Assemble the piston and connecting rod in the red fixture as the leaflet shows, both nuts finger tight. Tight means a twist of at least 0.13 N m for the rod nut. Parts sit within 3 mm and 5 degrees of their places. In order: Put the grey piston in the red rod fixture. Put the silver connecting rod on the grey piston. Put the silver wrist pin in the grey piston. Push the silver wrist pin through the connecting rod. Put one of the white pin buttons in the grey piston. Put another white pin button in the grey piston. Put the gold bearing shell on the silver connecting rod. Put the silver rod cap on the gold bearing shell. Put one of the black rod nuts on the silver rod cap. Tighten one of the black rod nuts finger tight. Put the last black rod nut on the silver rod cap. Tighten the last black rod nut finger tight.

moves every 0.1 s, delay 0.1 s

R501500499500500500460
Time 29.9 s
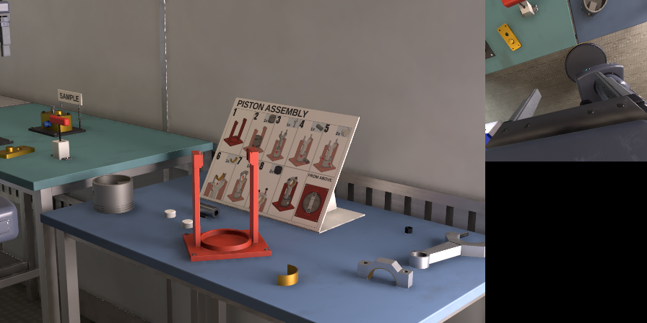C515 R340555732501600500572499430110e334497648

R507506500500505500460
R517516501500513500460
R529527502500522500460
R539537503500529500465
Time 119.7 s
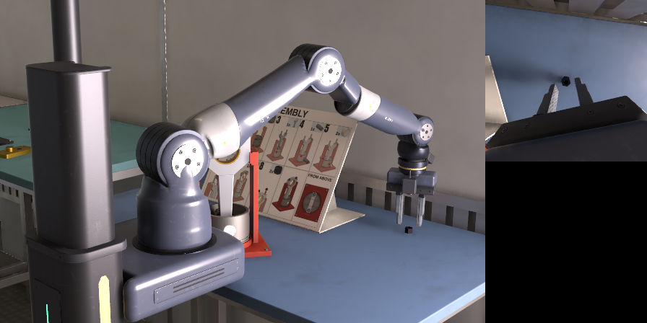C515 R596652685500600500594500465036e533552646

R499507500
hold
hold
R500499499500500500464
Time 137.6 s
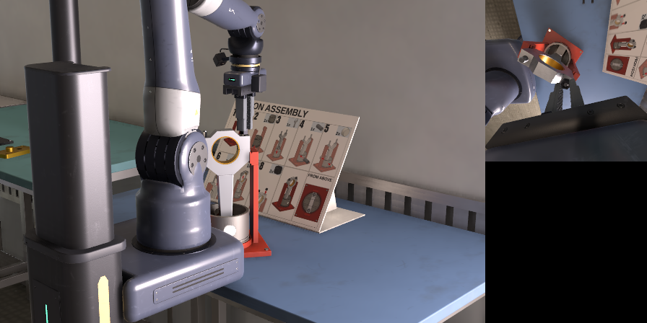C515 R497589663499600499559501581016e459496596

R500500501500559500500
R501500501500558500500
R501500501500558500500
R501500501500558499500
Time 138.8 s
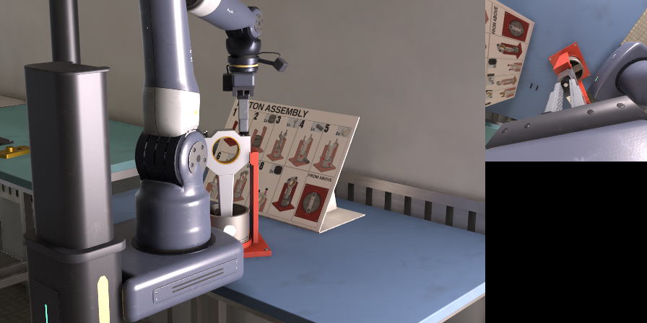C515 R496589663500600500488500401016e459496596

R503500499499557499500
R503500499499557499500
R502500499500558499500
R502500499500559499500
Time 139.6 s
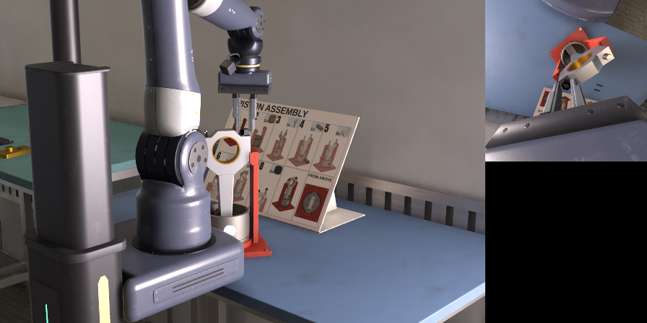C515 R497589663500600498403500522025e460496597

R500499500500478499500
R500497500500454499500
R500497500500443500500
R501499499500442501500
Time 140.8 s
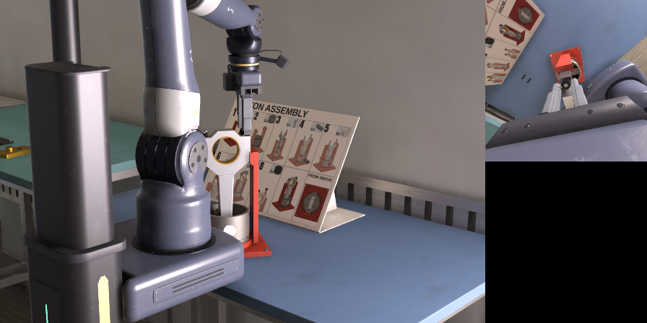C515 R497589663501600500536500407023e459497596

R500500499500442500500
R500500499500443500500
R501500500500442500500
R501500500500442500500
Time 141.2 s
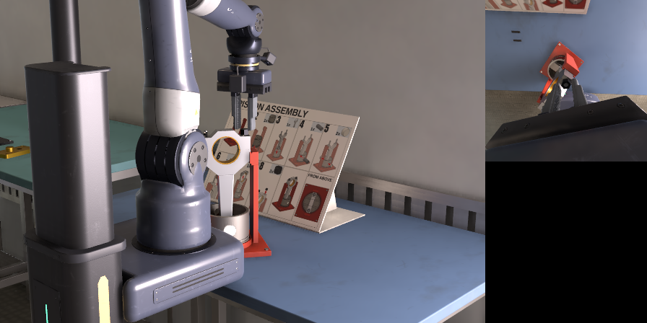C515 R497589663500600500595500468023e459497595

R500499500500442500500
R500499499500442500500
R500500499500442500500
R500500499500442500500
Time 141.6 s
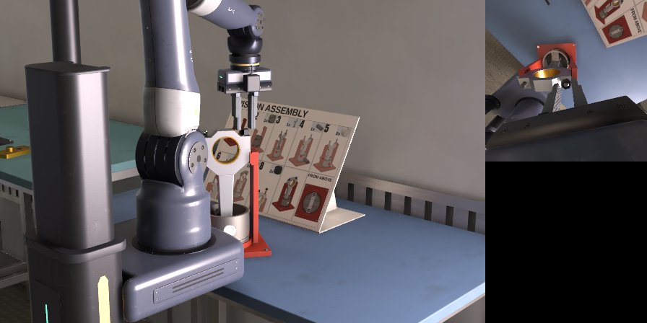C515 R497589663500600500585500552023e459496596

R500500499500443500500
R501500499500442500500
R501500500500442500500
R500501500500446500496
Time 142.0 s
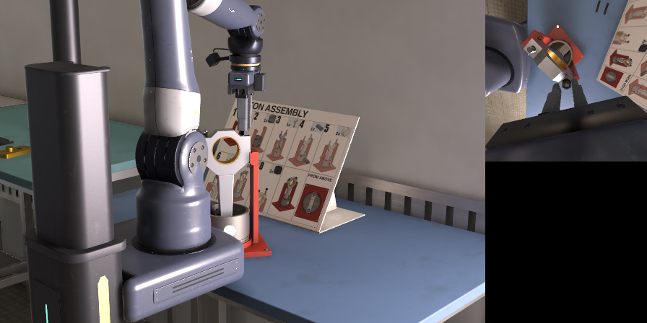C515 R497589663499600499516501599023e459496596

R500501499500466500500
R500501499500488500500
hold
R500500500500500500481
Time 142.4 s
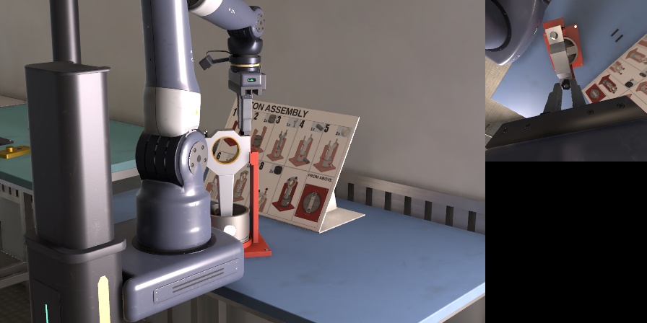C515 R496589663499600499474501597019e460496597

hold
hold
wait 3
R501500499500524500500
R501500499500549500500
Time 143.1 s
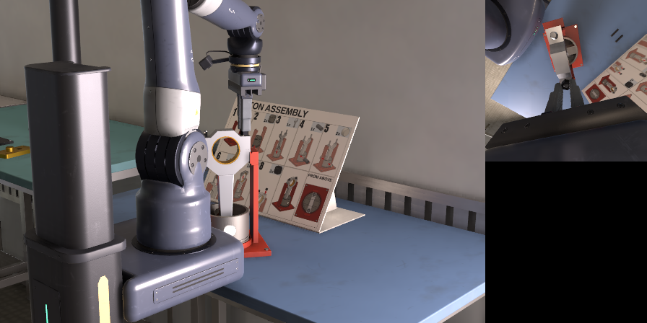C515 R496589663499600498474501597016e460496597

R501500500500558500500
R501500500500557500500
R501500500500558500500
R501500499500557500500
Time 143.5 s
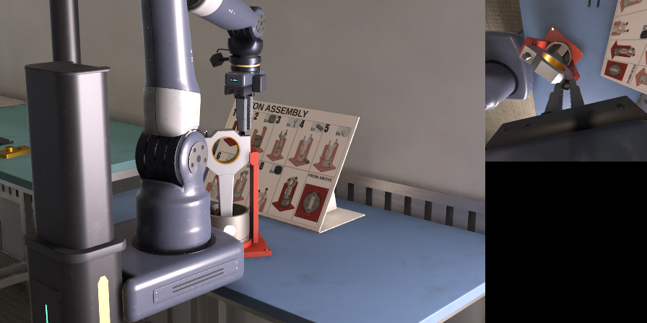C515 R496589663499600499551501586016e459496597

R501500499500557499500
R501500499500559500500
R500500500500558500500
R500500500500558500500
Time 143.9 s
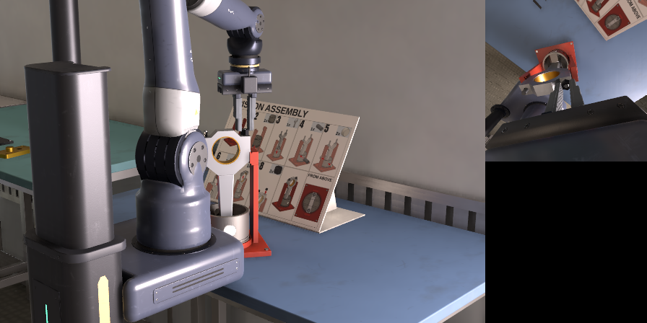C515 R497589663500600500599500517016e459496596

R501500500500559500500
R501500500500558500500
R501500499500558500500
R500500499500558500500
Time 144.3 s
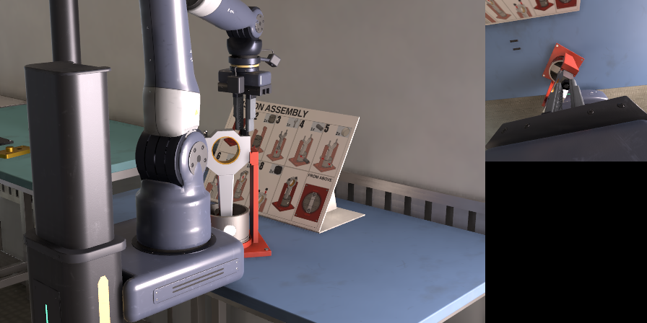C515 R497589663501600500576500436016e459496596

R500500499500558500500
R500500500500558500500
R500500500500557500500
R501500500500559500500
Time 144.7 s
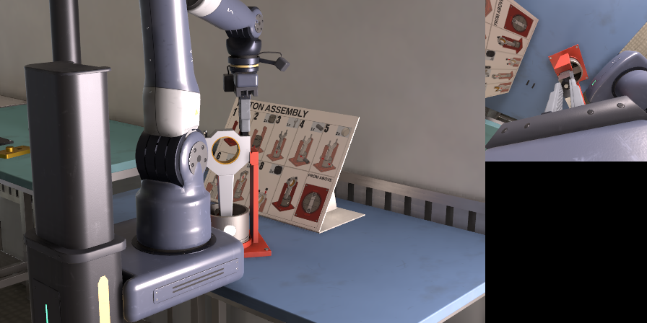C515 R497589663501600500500500400016e459496596

R501500499500558500500
R500500499500558500500
R500500499500559500500
R500500499500558500500
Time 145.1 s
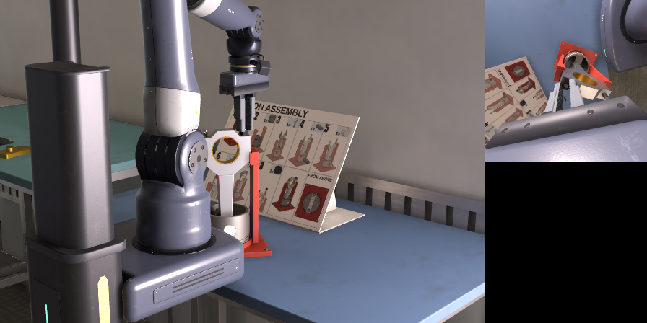C515 R497589663501600499423500436016e459496596

R500500500499558500500
R500500500499554500510
R500500499500533500504
R501499499500509500507
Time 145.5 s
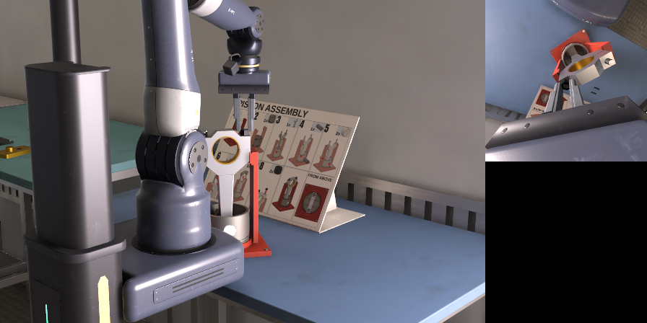C515 R496589663500600498401500515017e460496597

R500498499500478500500
R500497500500454500500
R500498500500444500500
R501499500500443500500
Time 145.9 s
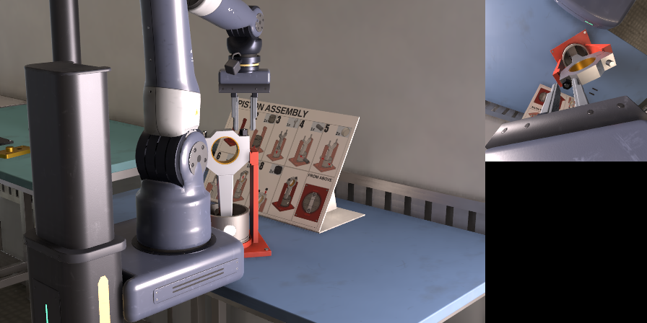C515 R496589663500600498400500491024e459496596

R501500499500442500500
R501500499500443501500
R500500500500441501500
R500500500500441500500
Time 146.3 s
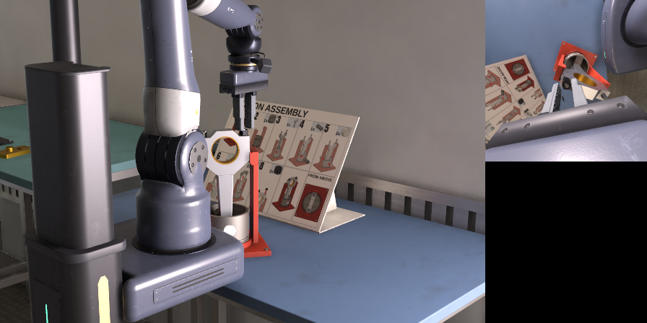C515 R497589663501600499442499418024e459496596

R500500500500441500500
R501500499500442500500
R501500499500442501500
R500499499500442501500
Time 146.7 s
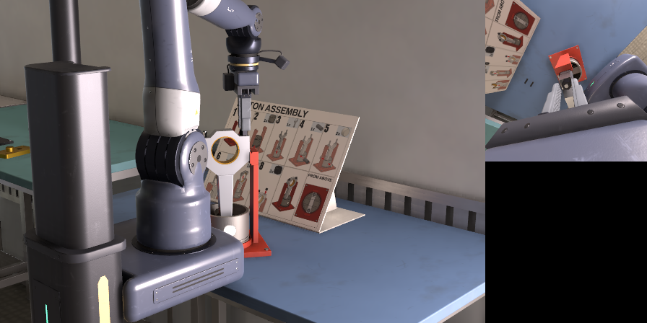C515 R497589663501600499526499404024e459496596

R500499500500443500500
R500500500501443500500
R500500500500443500500
R500500499500441500500
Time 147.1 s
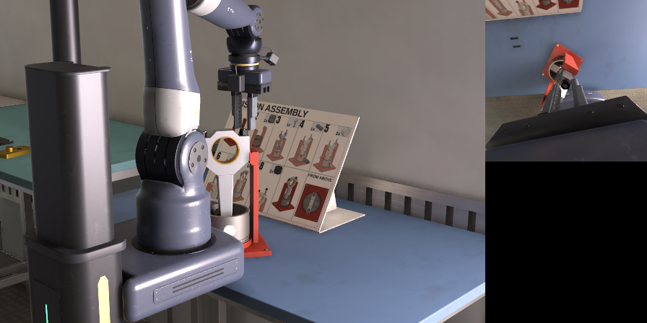C515 R497589663500600500590500457024e459497596

R500500500500442500500
R501500499500442500500
R501500499500442500500
R500500499500443500500
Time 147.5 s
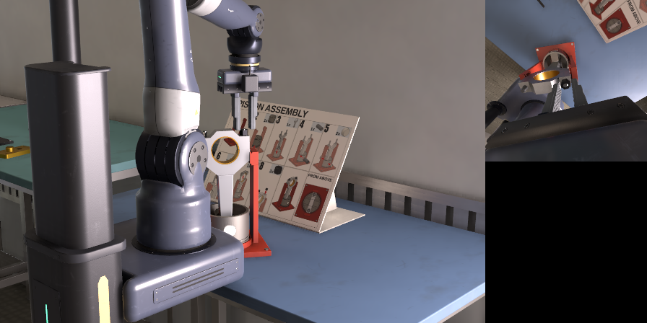C515 R497589663500600500590500543024e459496596

R500500500500442500500
R501500500500443500500
R501500500500442500500
R500501499500446500495
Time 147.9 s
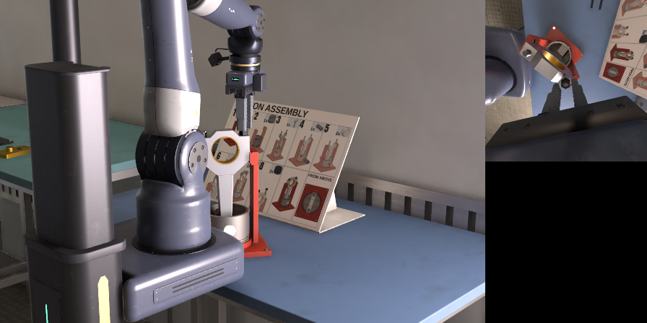C515 R497589663499600499526501597024e459496596

R500502499500467500500
R500502499500488500481
hold
hold
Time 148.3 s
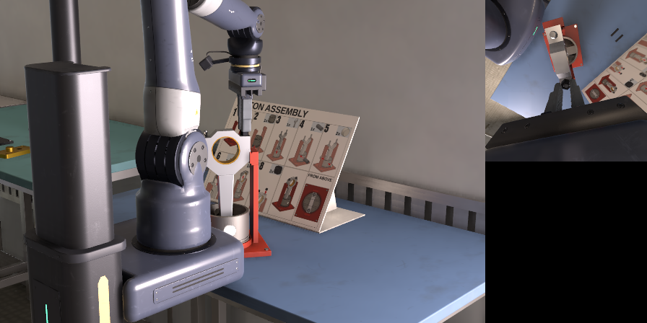C515 R497589663500600499474501597017e460496597

hold
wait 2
R500500500500524500500
R500500500500548500500
R501500500500556500500
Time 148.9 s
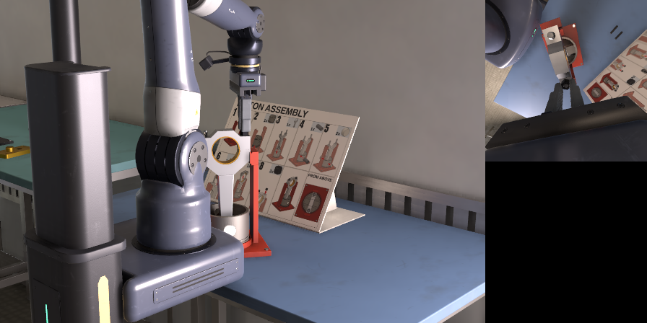C515 R496589663500600499489501599016e460496597

R501500500500558500500
R500500500500559500500
R500500499500557500500
R501500499500557500500
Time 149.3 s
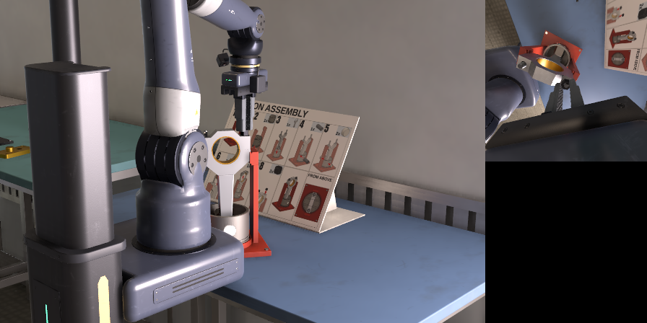C515 R497589663499600499568501573016e459496597

R501500500500557500500
R501500500500558500500
R501500500500558500500
R501500500500558500500
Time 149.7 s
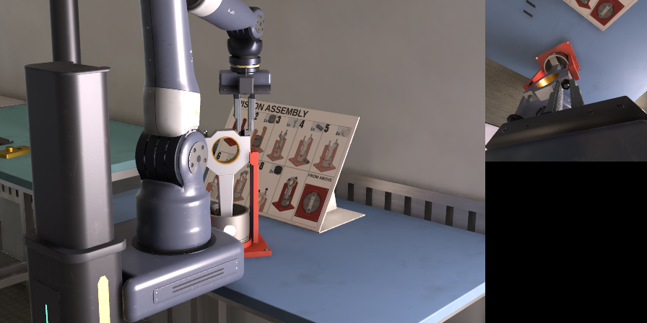C515 R496590663500600500600500495016e459496596

R501500500500557500500
R501500500500558500500
R501500499500558500500
R501500499499558500500
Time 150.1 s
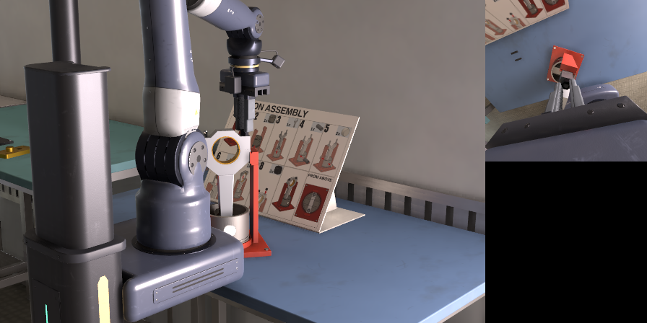C515 R496590663500600500561500421016e459496596

R501500499499558500500
R501500500499558500500
R501500500500558499500
R501500499500558499500
